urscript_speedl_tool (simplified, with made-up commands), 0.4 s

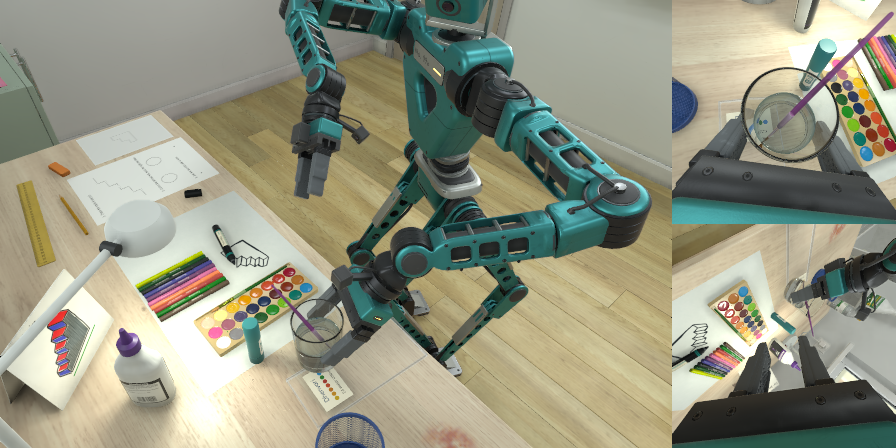R -50 549 688, -15 60 -78, 55 -61 -57, 38. L -20 673 460, -64 74 -19, -29 0 96, 81. Camera 751, 0 68 74, 100 0 0

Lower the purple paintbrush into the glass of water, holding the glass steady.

right: speedl(in_tool([0.000, 0.000, 0.000, 0.00, 0.00, 0.00]), a=5)
right: rq_move(143)
left: speedl(in_tool([0.104, -0.105, 0.095, 0.18, 0.00, -0.20]), a=5)
left: rq_move(73)
